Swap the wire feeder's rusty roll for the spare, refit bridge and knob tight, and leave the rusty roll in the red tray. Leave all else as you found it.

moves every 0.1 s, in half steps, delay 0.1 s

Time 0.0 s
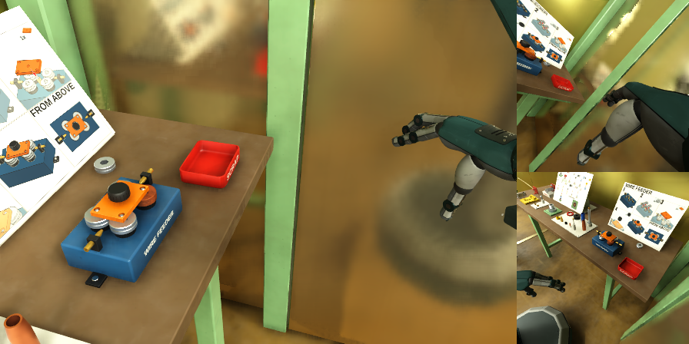C537 R556590370473588540460453578096t515488623i521606624m504606625e554494382

hold
Rm500498500
Ri498500500m500481499
Ri496500500m500456485
Ri495500500m501444462
Rm502458456
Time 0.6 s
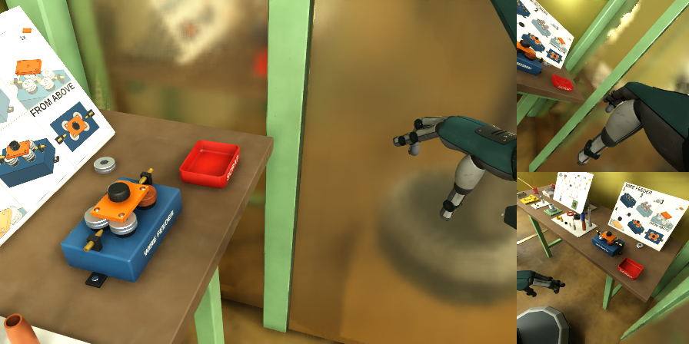C537 R556590370473588540460453578086t515488623i518605624m504574618e554494382

Ri498500500m502481468
hold
Rm501498493
Rm500500495
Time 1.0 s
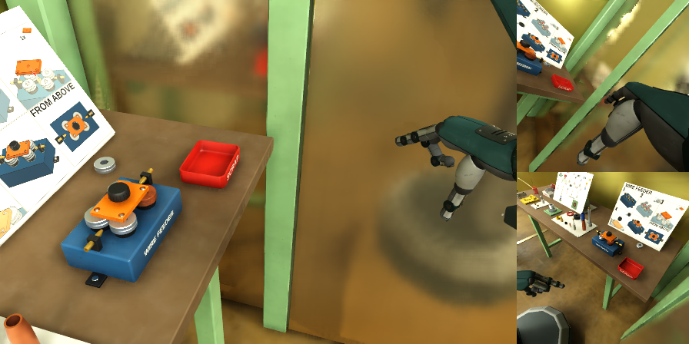C537 R556590370473588540460453578071t515488623i516605624m506543578e554494382

B502500504
B507500514
B514500527
B520501540
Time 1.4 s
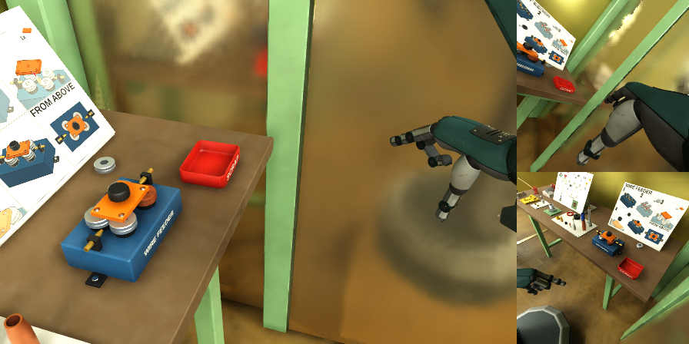C537 R553590369472588539458452577072t515488623i516605624m506544574e551494382

B526501552
R497500500 B531502561
R499500498 B535502569
B537503573
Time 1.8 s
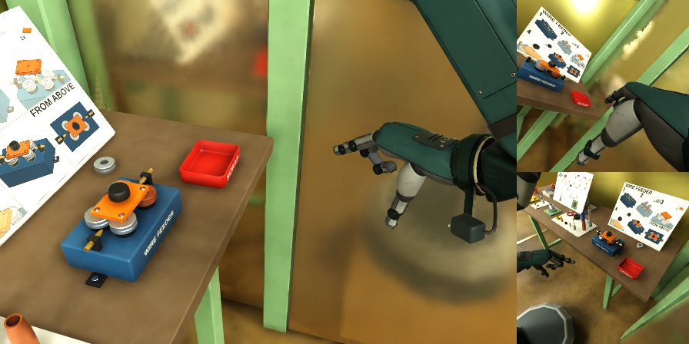C537 R531590364466588534445453569072t515488623i516605624m506544574e530494377

B538503575
B538503574
B536503571
B533502566
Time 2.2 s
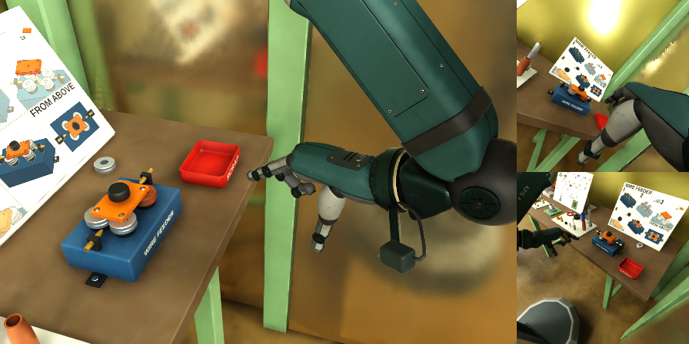C537 R505590351460588525431453555072t515488623i516605624m506544574e501494364

B530502557
B525501548
B519501537
B512501524
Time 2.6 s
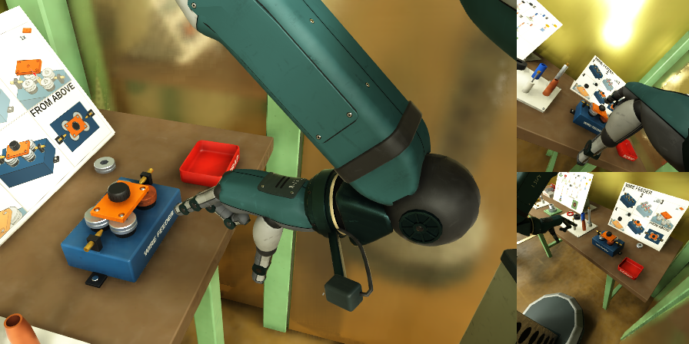C537 R487590338456588518423453543072t515488623i516605624m506544574e480494348

B505501511
R502500502
hold
hold
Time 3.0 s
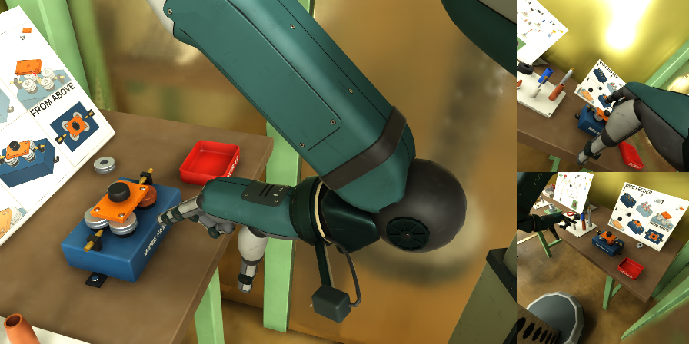C537 R484590335455588517422453541072t515488623i516605624m506544574e475494344

hold
R491494509500502498500t500510501i499490501 B500500500
R480488522497504494500t500512501i499489501
R462480540495508489500t500514501i500487501
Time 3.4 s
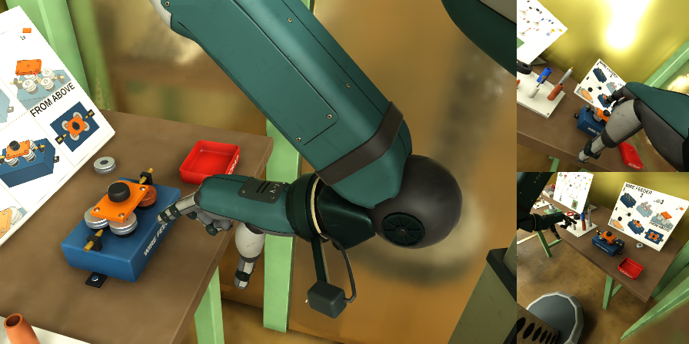C537 R482589338457589517422454542059t515496624i515597625m506544574e475490346

R446472558492510483500t500512500i500487500
R437470569492510479500t500513500i500487500
R436472576491508477500t500502500i500499500
R432476578489508477500t501517499i501486499m500500498
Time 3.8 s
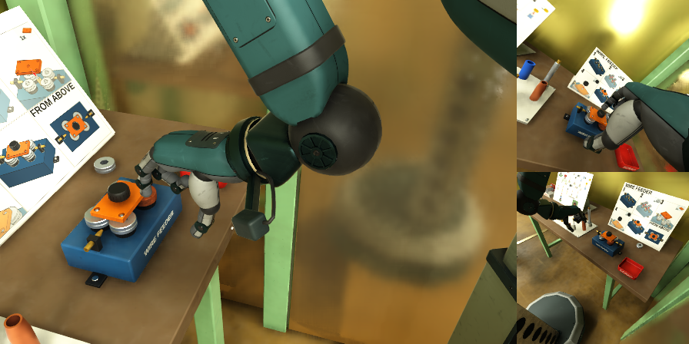C537 R472585349470594514420466549040t515508624i515583625m506544574e476470351

R432482578489508477500t500504500i500496500m500499500
R430488580489506477500m500500501
R430492580487506477500t499498500m500500501
R434498578487504477500i500501500
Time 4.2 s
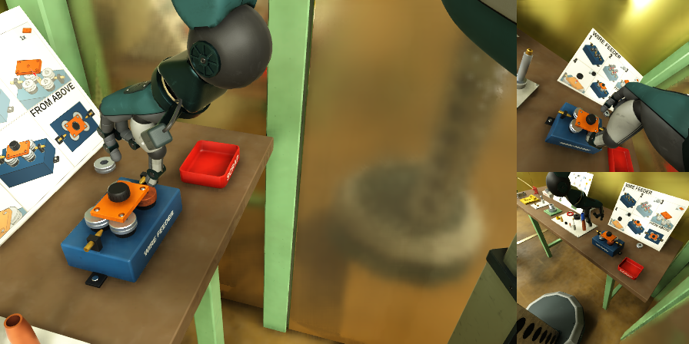C537 R457582366486599508418484556032t515514624i515579625m506543574e483448353

R441504571490504479500
R457504551492502485500
R475504533495502491500
R490502515
